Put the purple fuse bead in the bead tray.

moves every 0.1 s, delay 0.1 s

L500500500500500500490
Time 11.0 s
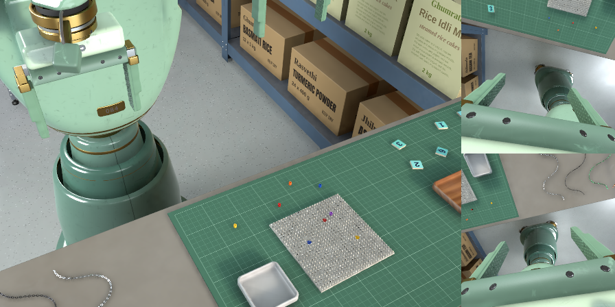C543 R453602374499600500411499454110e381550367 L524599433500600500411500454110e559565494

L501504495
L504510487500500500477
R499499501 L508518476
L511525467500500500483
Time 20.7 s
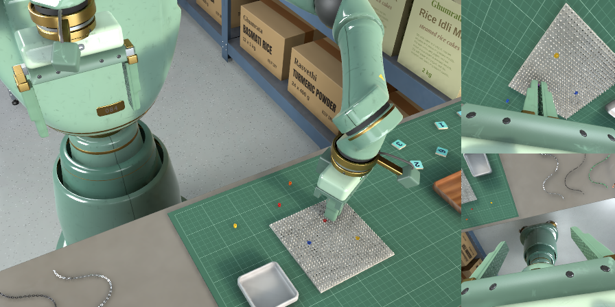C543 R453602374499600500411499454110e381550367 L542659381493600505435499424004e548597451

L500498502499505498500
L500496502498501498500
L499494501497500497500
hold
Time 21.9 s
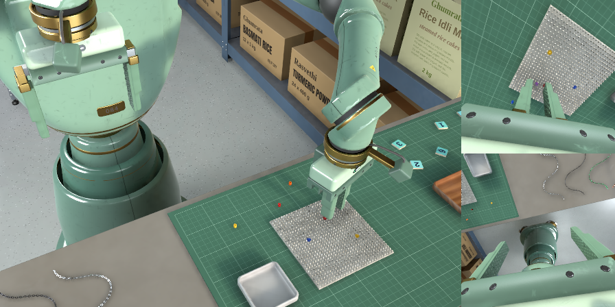C543 R453602374499600500411499454110e381550367 L541657382500600500428500431020e550596454

hold
hold
hold
R511507500501500497486
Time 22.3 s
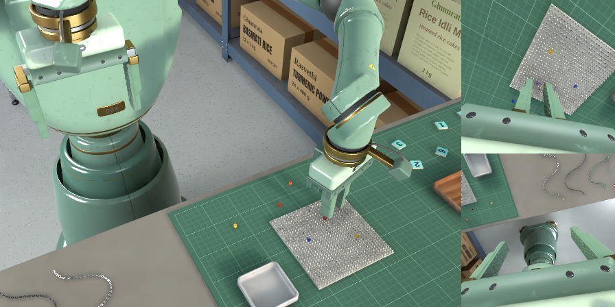C543 R453602374499600500411499454110e381550367 L541657382500600500428500431020e550596454

R523516499502500494462
R536525499504500491500
R545530499505500488475 L500500500
R549533499505500487500
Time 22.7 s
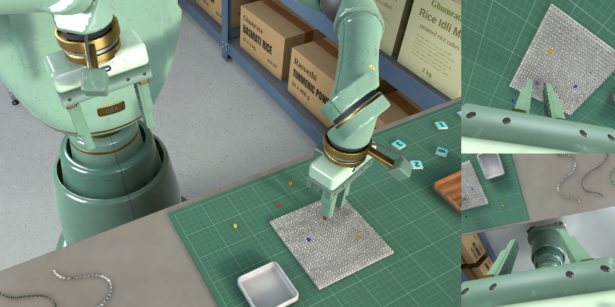C543 R464609373508600504412509454058e386556365 L541657382500600500428500431020e550596454

R549533498505499487476
R549533498505499486500
R550534498505500486478
R549533498505500486500
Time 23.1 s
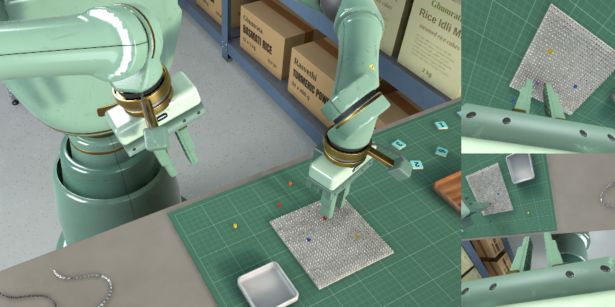C543 R485623373526596512416529455008e396570363 L541657382500600500428500431020e550596454

R549533499505500486500
R549533499505500486500
R549534498505500486500
R548535498505500486500
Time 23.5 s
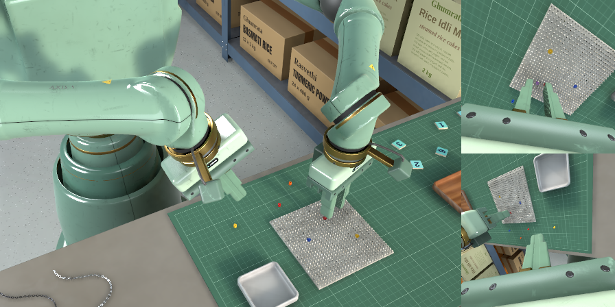C543 R505637372542588520423547457000e407586366 L541657382500600500428500431020e550596454

R546535498505500486500
R538530499504500488500
R529524499503500490500
R520518499502501492500
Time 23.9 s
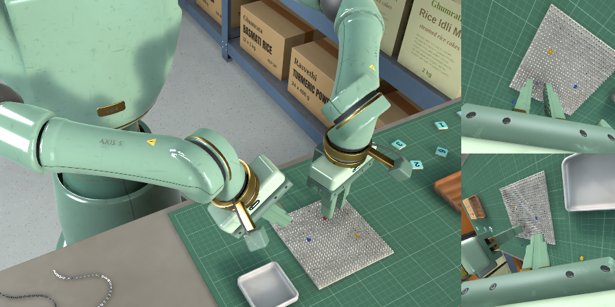C543 R522650372556578527432562461000e420600374 L541657382500600501428500431020e550596454

R512513500501501495500
R505507500
hold
R500499500500500499500
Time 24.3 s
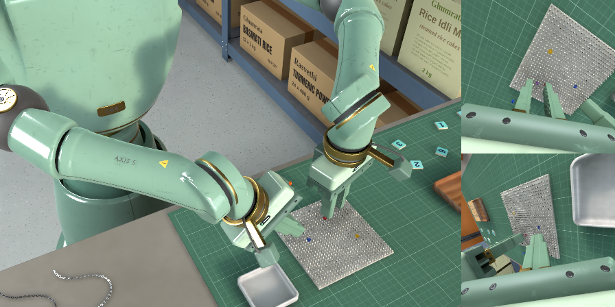C543 R527655371561575528435566463000e425605379 L541657382500600500428500431020e550596454

hold
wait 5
R499499501
hold
hold
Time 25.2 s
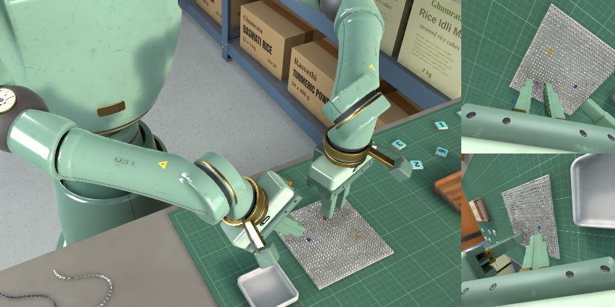C543 R527655372561574528436567463000e425605379 L541657382500600501428500431020e550596454

hold
R500501500
R500502500
R500504500
R500504500
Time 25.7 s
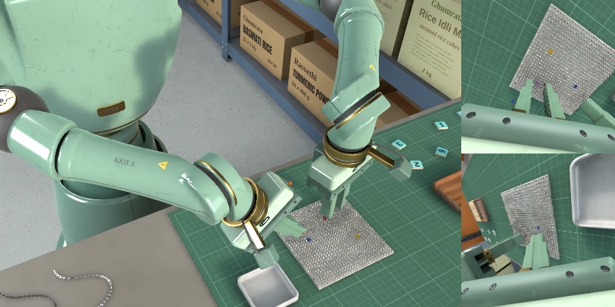C543 R527656371561574528436567463000e425605379 L541657382500600501428500431020e550596454

R500504500
R500504500
R500504501
R500504501
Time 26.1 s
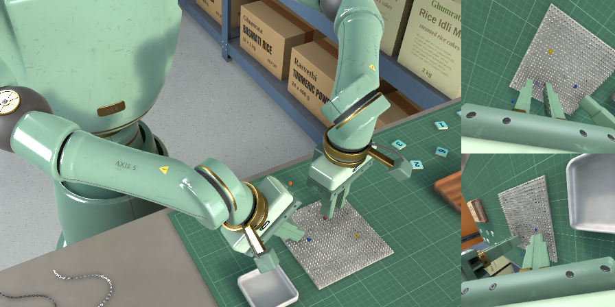C543 R527658371561574528436567463000e425606380 L541657382500600501428500431020e550596454

R500504500
R499504500
R499504500499501500500
R500499500500500500500
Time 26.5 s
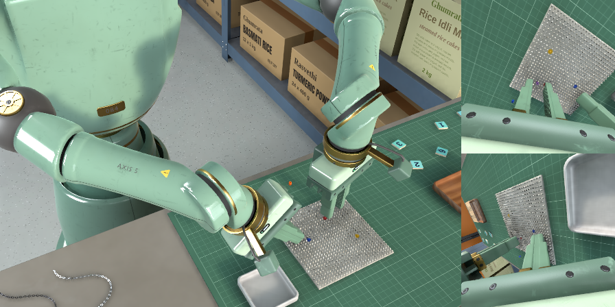C543 R527659371561574528436567463000e426607381 L541657382500600500428500431020e550596454

hold
hold
hold
hold
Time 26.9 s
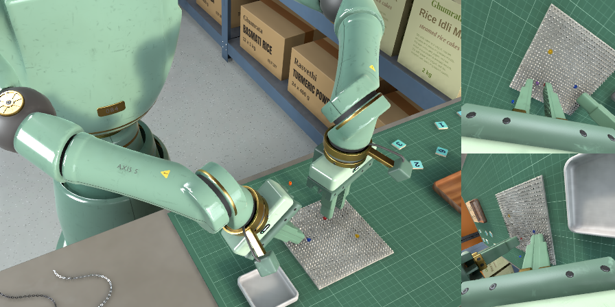C543 R527659371561574528436567463000e426607381 L541657382500600501428500431020e550596454

hold
R499503501499501500500
R499507501
hold
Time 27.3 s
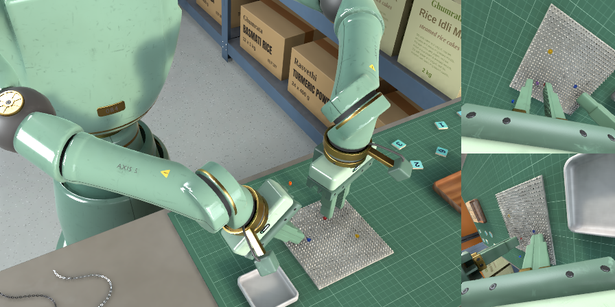C543 R527659371562574527436567463000e426607381 L541657382500600500428500431020e550596454

R499507500
hold
hold
hold
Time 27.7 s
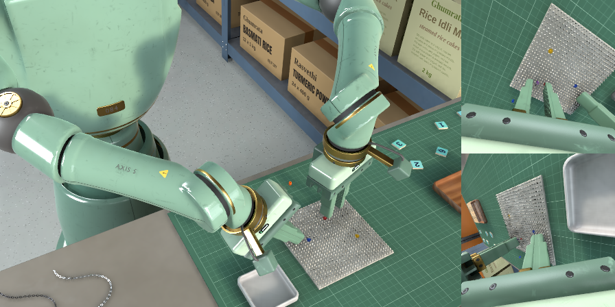C543 R527659371562573527437568463000e425607381 L541657383500600500428500431020e550596454

hold
R499507501500500502500
hold
hold
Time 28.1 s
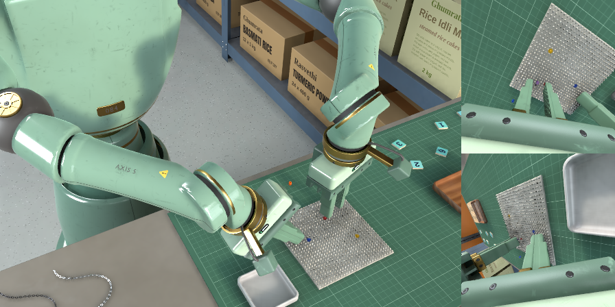C543 R527659371562573527436568463000e425607381 L541657383500600500428500431020e550596454

hold
hold
hold
hold
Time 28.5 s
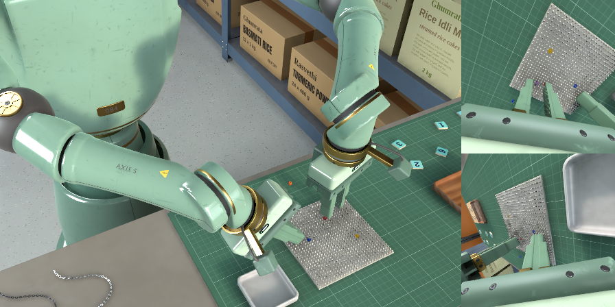C543 R527659371562574527436567463000e426607381 L541657382500600500428500431020e550596454

hold
hold
hold
hold
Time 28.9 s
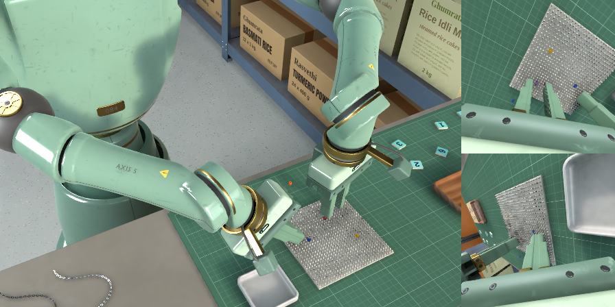C543 R527659371562574527436567463000e426607381 L541657382500600500428500431020e550596454

hold
hold
hold
hold
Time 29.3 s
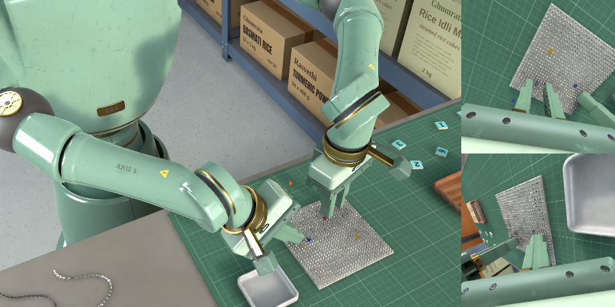C543 R527659371562574527436567463000e426607381 L541657382500600500428500431020e550596454

hold
hold
hold
hold
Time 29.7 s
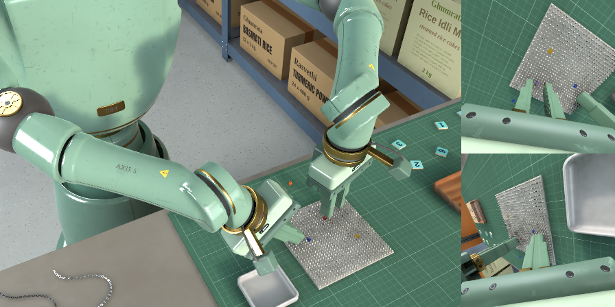C543 R527659371562574527436567463000e426607381 L541657382500600500428500431020e550596454

hold
hold
hold
hold
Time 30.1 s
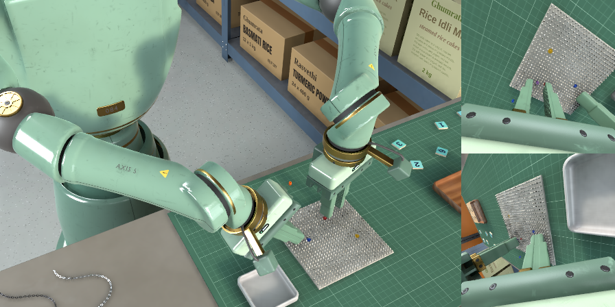C543 R527659371562574527436567463000e426607381 L541657382500600500428500431020e550596454

hold
hold
hold
hold
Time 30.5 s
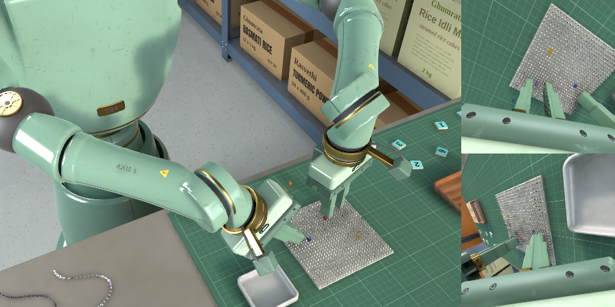C543 R527659371562574527436567463000e426607381 L541657382500600500428500431020e550596454

hold
hold
hold
hold
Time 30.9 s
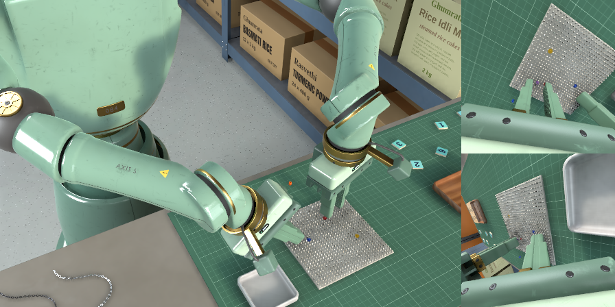C543 R527659371562574527436567463000e426607381 L541657382500600500428500431020e550596454

hold
hold
hold
hold
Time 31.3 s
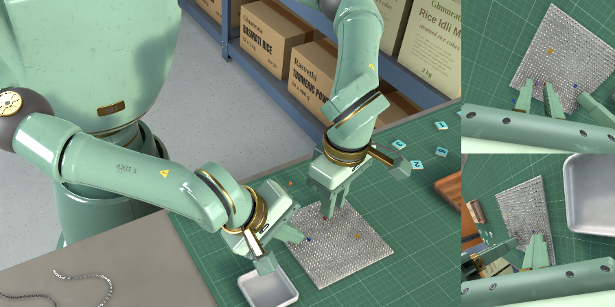C543 R527659371562574527436567463000e426607381 L541657382500600500428500431020e550596454

hold
hold
hold
hold
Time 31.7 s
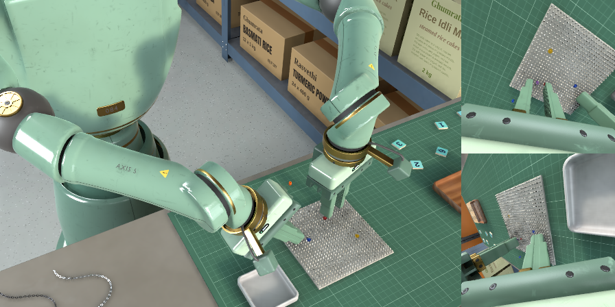C543 R527659371562574527436567463000e426607381 L541657382500600500428500431020e550596454

hold
hold
hold
hold
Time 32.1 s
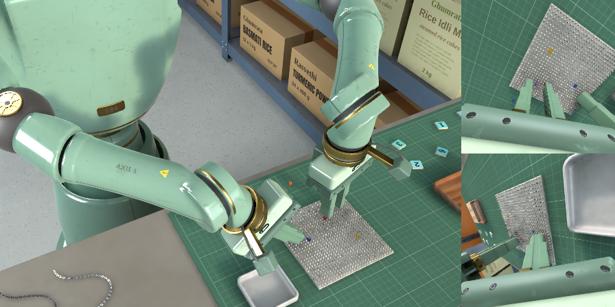C543 R527659371562574527436567463000e426607381 L541657382500600500428500431020e550596454

hold
hold
hold
hold
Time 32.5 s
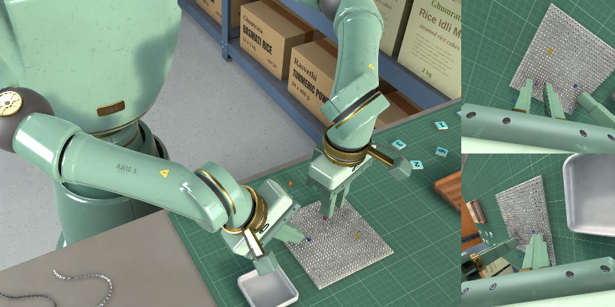C543 R527659371562574527436567463000e426607381 L541657382500600500428500431020e550596454

hold
hold
R499508500 L501503500
R499509500 L502506500
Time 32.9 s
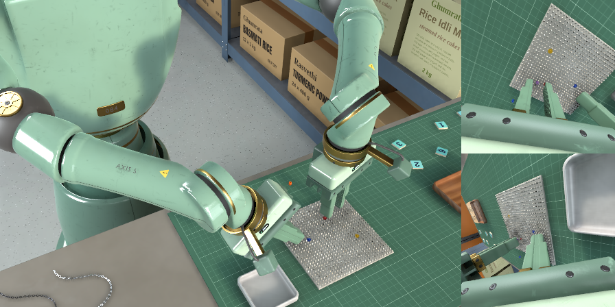C543 R527659371562574527436567463000e426607381 L541657382500600500428500431020e550596454

R499510500 L501507499
L501506499
R499511500
hold
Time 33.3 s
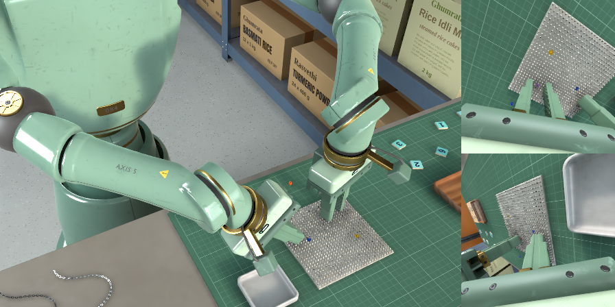C543 R527659371562573527437568463000e426607381 L541659382500600500428500431020e550597454

L501501500500500500492
hold
L501501500500500500493
L500501499500500500495
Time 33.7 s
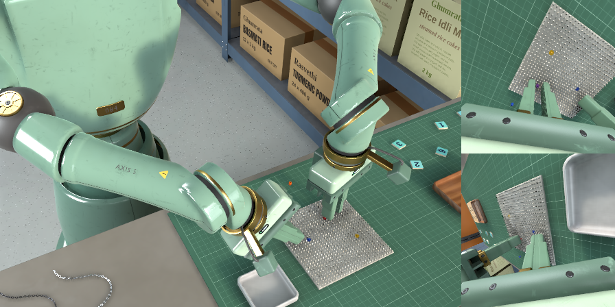C543 R527659371562573527437568463000e426608381 L542659382500600500428500431012e550598454

L500501499500500500497
L501503500500500500497
hold
hold
